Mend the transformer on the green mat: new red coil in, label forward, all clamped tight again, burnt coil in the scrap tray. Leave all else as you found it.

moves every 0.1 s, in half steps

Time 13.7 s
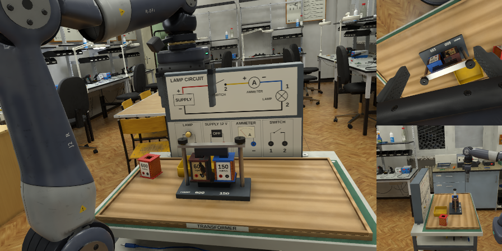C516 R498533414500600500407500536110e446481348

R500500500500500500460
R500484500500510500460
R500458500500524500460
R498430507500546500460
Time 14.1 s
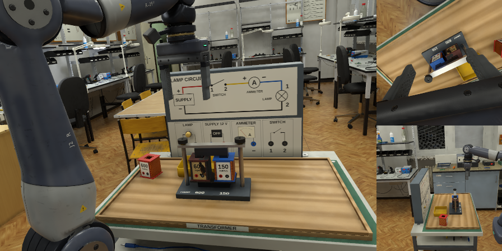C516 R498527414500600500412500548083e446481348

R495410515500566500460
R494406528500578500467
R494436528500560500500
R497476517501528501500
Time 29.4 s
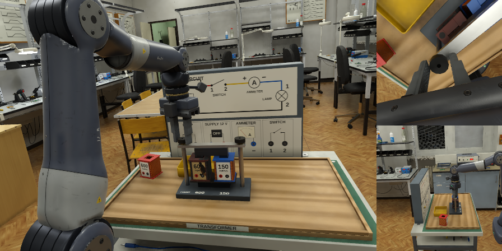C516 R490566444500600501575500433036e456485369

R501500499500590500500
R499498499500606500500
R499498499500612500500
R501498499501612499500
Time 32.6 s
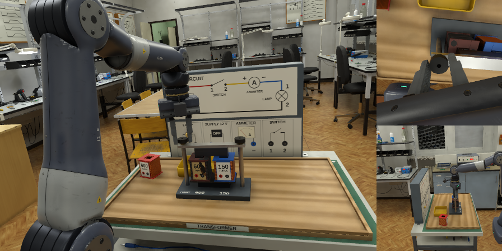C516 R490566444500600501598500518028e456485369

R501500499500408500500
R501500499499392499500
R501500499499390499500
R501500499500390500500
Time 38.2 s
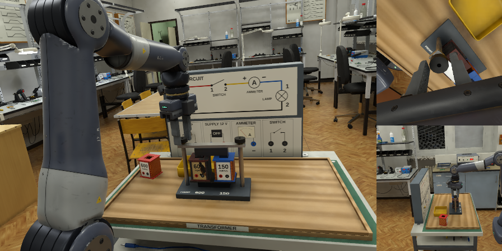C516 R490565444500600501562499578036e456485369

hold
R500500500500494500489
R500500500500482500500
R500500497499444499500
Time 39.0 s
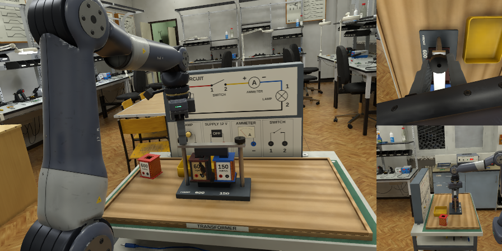C516 R490565444500600501485499599027e456485369

R500498497499388499500
R500498497499386499500
R500498497499386499500
R500498497500388500500
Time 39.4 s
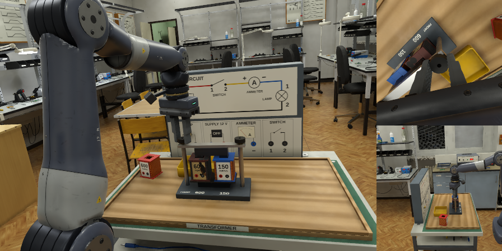C516 R490565444501600501416500554027e455485369

R500498497500388500500
R500498497499386499500
R500498497499386499500
R501498499499388499500
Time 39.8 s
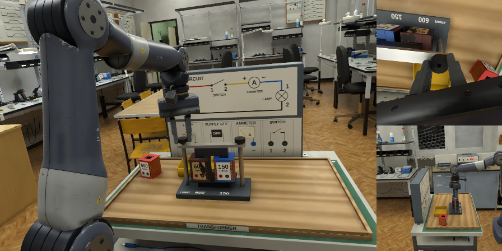C516 R490565444500600501404501473027e455485369

R501498499499388499500
R503498497499386499500
R503498497499386499500
R501498499499386499500
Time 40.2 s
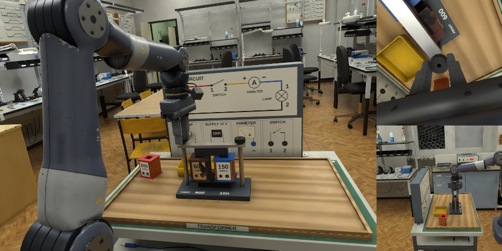C516 R490565444500600501456501410027e456485369

R501498499500386500500
R501498499500388500500
R501498499499388499500
R501498499499388499500
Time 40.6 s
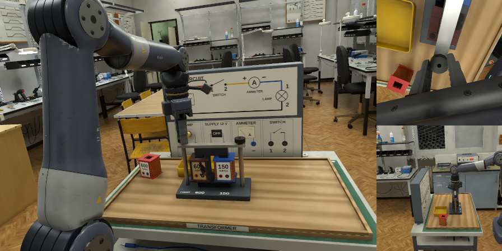C516 R490565444500600501538501408027e456485369

R501498499500394500500
R501498499500434500500
R501498499501476499500
hold
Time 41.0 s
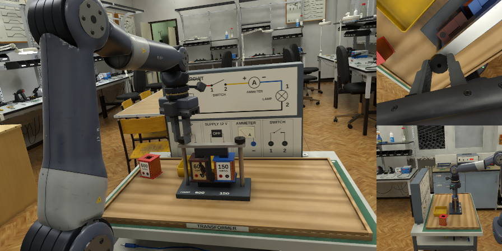C516 R490565444500600501579500438027e456485369

R501498499500500500500
hold
R501498499500500500509
R501498499500506500500
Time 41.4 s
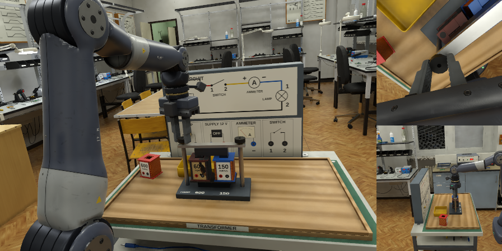C516 R490565444500600501578500438027e456485369

R501498499500518500500
R501498499500554500500
R501498499500592500500
R500500497500610500500
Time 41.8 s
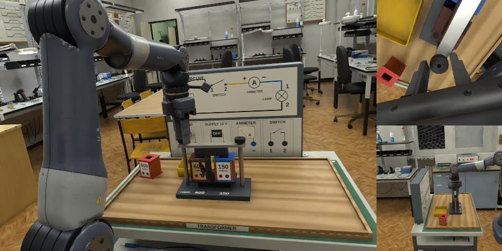C516 R490565444500600501540501408036e456485369

R500500497500610500500
R500500500503612500500
R500500500503612500500
R500500497500610500500
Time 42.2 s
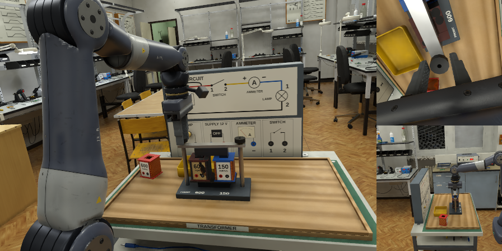C516 R490565444501600501459502409036e455485369

R500498497499612501500
R500498500501612501500
R500500500501612501500
R500500497500612500500
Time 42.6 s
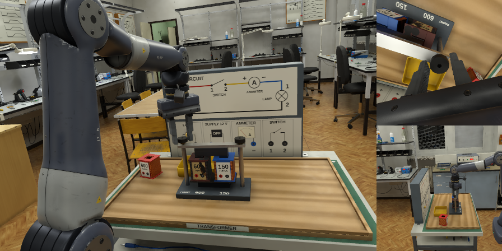C516 R490565444500600501405501470036e456485369

R501500499500612500500
R500498500501612501500
R501498499501612501500
R500500497500612500500
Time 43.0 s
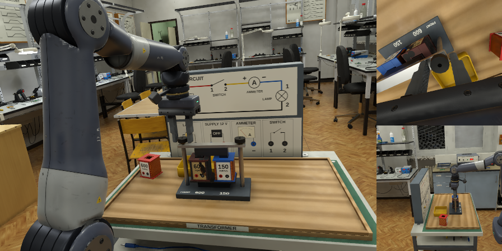C516 R491565444500600501414500551036e456485369

R499500499500612500500
R499500499501612501500
R501498499501612501500
R501498499500612500500
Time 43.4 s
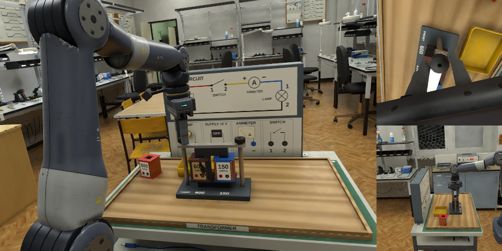C516 R490565444500600501480499598036e456485369

R500500500500612500500
R499500499501612499500
R500500497501612499500
R501498499501610501500
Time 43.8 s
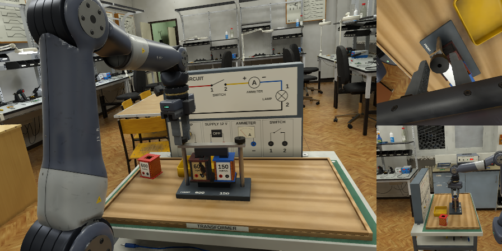C516 R490565444501600501559499580036e455485369

R501498499501612501500
R501500499501612501500
R499500499500604500500
R499498499500566500500
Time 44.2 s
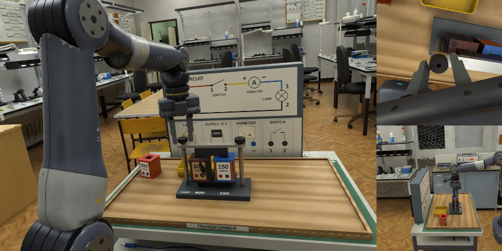C516 R490565444500600501599500516036e456485369

R500498500
hold
hold
R500500497500494500464
R500500497500482500500
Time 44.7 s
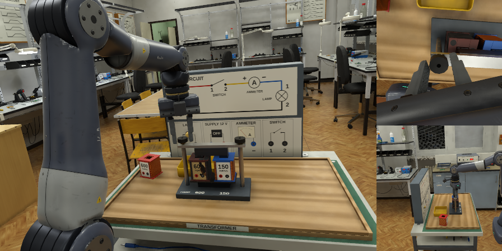C516 R490565444500600501599500514036e456485369

R501498499500446500500
R501498499500408500500
R501498499500392500500
R501498499500388500500
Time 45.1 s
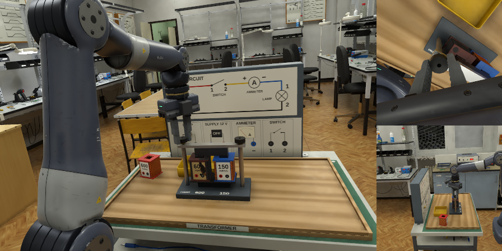C516 R490565444500600501576499565028e456485369

R501498499499388499500
R501498499499390499500
R500498497500388500500
R500498497500388500500
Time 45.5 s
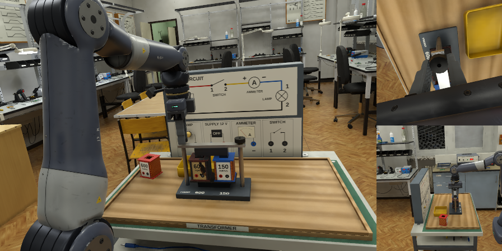C516 R490565444500600501502499600028e456485369

R500498497499388499500
R500500497499388499500
R500500497499386499500
R500500497499388499500
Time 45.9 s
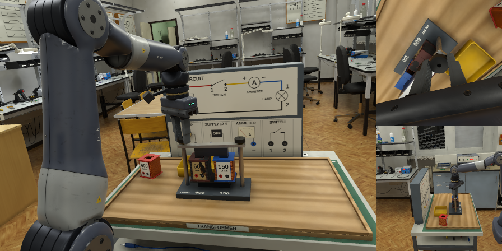C516 R490565444500600501426499568028e455485369

R500500497499390499500
R500500497499388499500
R500500497499386499500
R502500496499386499500
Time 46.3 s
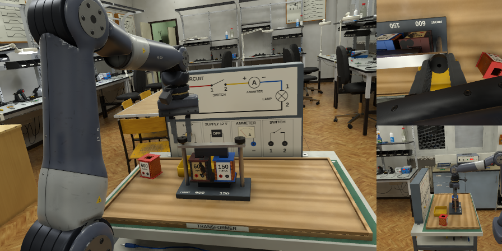C516 R490565444500600501400500491027e456485369

R502500496499388499500
R503500497499390499500
R501500499499388499500
R501500499500388497500
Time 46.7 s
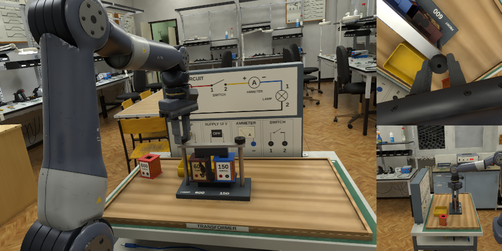C516 R490565444500600501440501420027e456485369

R501498499500390497500
R500498497499388499500
R501498499500388500500
R501496499500390500500
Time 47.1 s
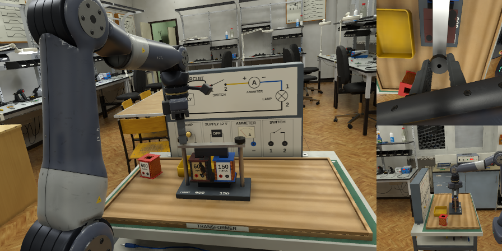C516 R490565444500600501519501402027e455485369

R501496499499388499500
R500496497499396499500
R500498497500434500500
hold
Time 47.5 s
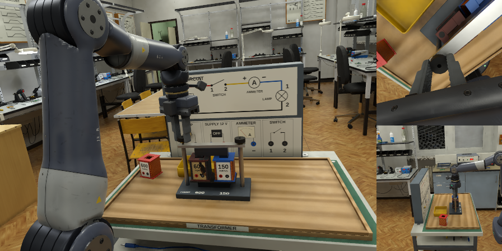C516 R490564444500600501578500437027e455485369

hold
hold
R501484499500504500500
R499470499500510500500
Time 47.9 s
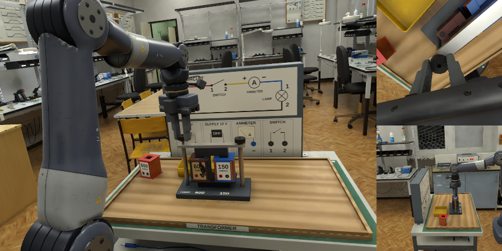C516 R490562444500600501577500437027e455485369

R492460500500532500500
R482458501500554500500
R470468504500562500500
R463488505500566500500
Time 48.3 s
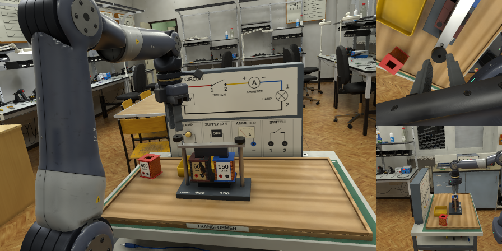C516 R485555445501600501547500412021e454484367

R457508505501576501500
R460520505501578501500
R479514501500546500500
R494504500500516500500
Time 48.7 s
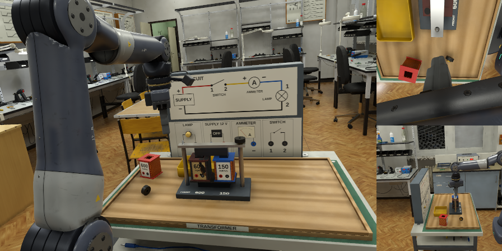C516 R479558445501600501507501400000e452484366

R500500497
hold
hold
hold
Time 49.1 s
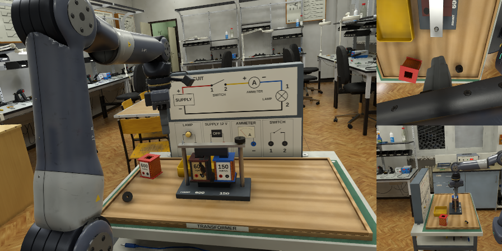C516 R479558445501600501506501400000e452484366

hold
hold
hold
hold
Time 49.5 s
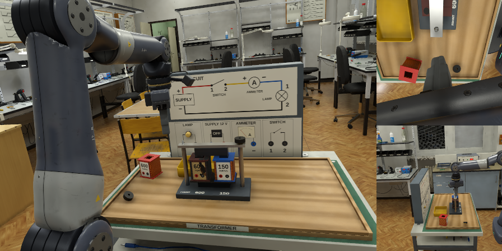C516 R479558445501600501506501400000e452484366

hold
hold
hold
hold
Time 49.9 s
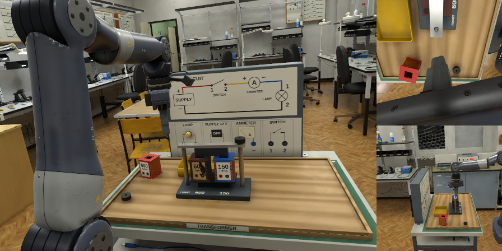C516 R479558445501600501506501400000e452484366

hold
hold
R501496499500504500540
R511480497500516500540
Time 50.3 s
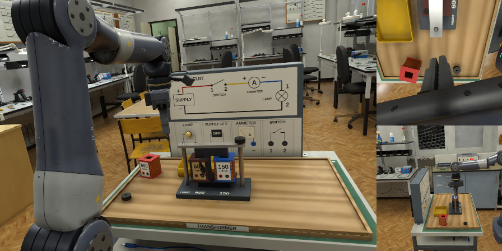C516 R479557445501600501504501400007e452484366

R524462494500534500540
R551458487501560501534
R574464482501580501500
R585474479500592500500
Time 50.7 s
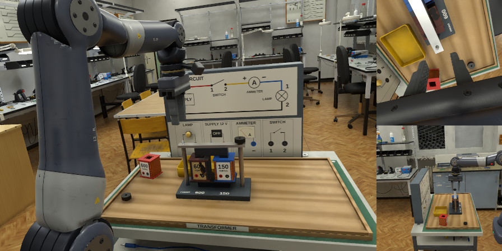C516 R492549443500600501456501410043e454484366

R587484481500596500500
R585494479500596500500
R585500479500598500500
R584504481500598500500
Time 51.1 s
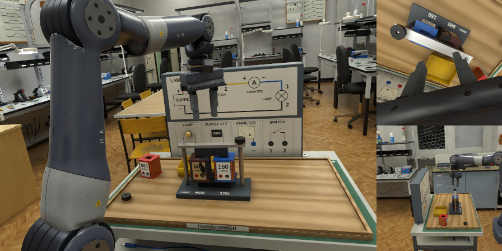C516 R510548439500600501407500463046e460485369

R584512481500596500500
R585526479500592500500
R578536481500586500500
R556538486500566500500
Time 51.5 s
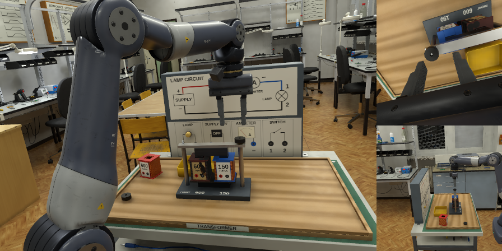C516 R528554435500600501404499528046e469488372

R528536492500540500500
R510522496501520499500
hold
hold
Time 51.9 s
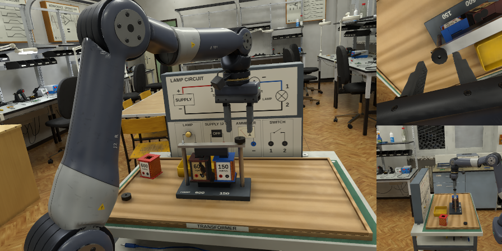C516 R530558434500600501409499541046e471489373

hold
R500518500500498500494
R500538500
R500540500
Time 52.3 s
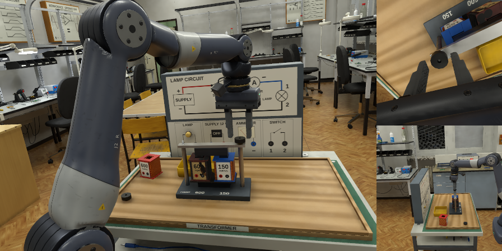C516 R530563434500600501408499540040e472490374

R500526500
R499514499
hold
hold
hold
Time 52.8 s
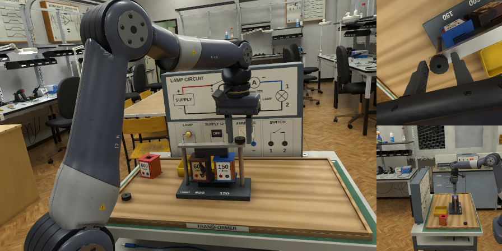C516 R530566434500600501408499540040e472490374

R501498499500500500460
hold
hold
hold
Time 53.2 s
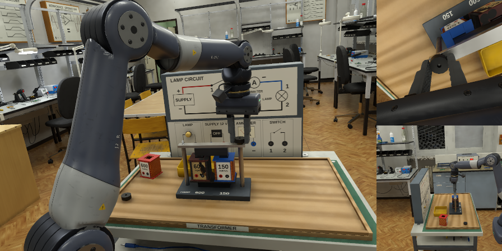C516 R530566434500600501408499540028e472490374

hold
hold
R499500499499476499500
R499500499499430499500
R499500499499398499500
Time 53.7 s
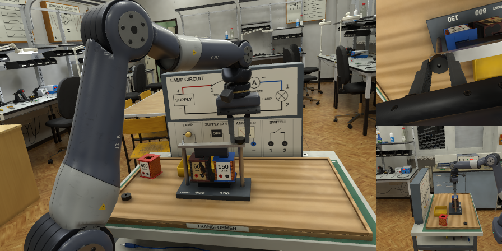C516 R530566434500600501400500507028e472490374

R500500497499388499500
R500498497499386499500
R500498497500388500500
R499498499501388499500
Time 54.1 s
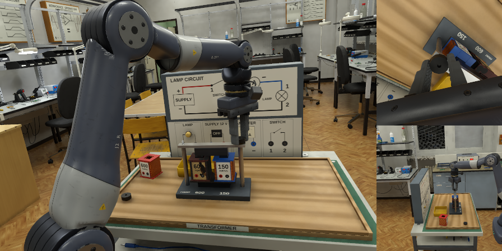C516 R530566434500600501429500430028e472490374

R499498499501388499500
R500498500501386499500
R500498500501388499500
R500498500501386499500
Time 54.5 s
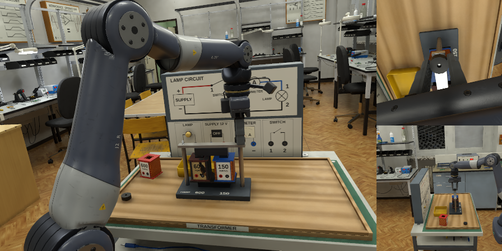C516 R530566434500600501505501400028e472490375

R500498500501386499500
R500498500501412499500
R500498500501456499500
hold
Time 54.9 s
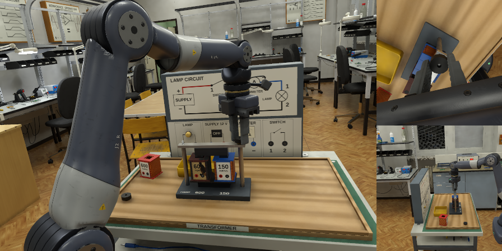C516 R530566434500600501554501416028e472490374

hold
R499498499500506500510
R499498499500520500508
R501500499500556500500
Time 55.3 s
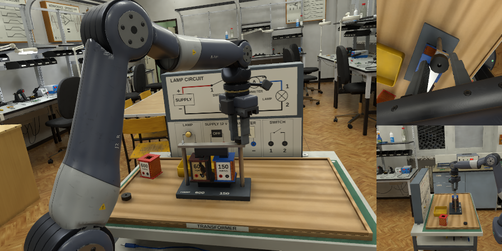C516 R530566434500600501543501410036e472490374

R501500499500592500500
R499500499500608500500
R499498499500612500500
R499498499500614500500
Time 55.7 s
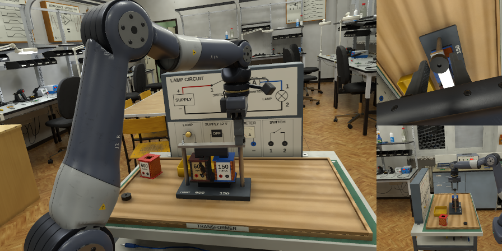C516 R530566434500600501464501407036e472490374

R500500497500612500500
R499500499500612500500
R500500500500612500500
R500498500501612501500
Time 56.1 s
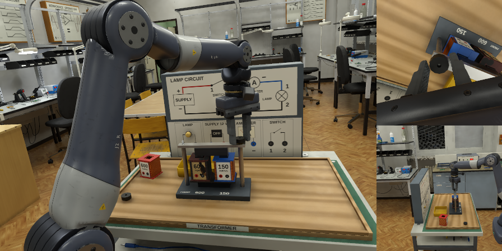C516 R530566434500600500407500464036e472490375

R500498497501612501500
R500498497500614500500
R499500499500614500500
R500500500500612500500
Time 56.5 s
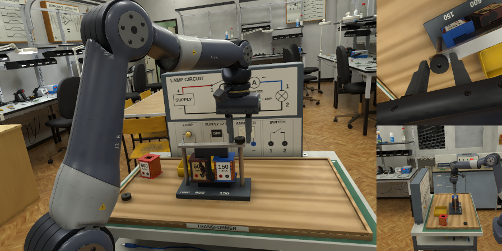C516 R530566434500600501412500547036e472490374

R499500499500614500500
R499500499500612500500
R499498499500612500500
R501498499500614500500
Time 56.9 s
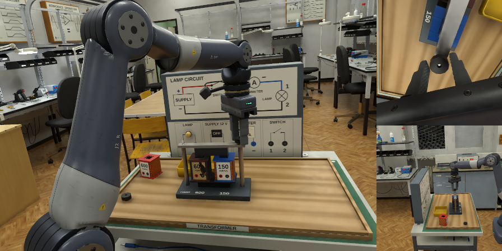C516 R530566434500600500476500597036e472490374

R501498499501614501500
R499500499501612501500
R499500499500612500500
R499498499500612500500
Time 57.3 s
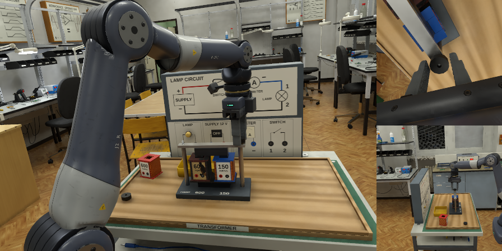C516 R530566434500600501557499582036e472490374

R500498500500606500500
R500498500500566500500
R499500499
R500500497500504500500
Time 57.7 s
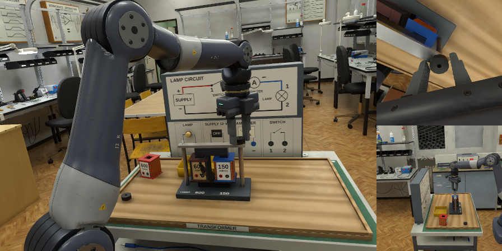C516 R530566434500600501585500553036e472490374

hold
hold
R499498499501494499489
R499498499501480499500
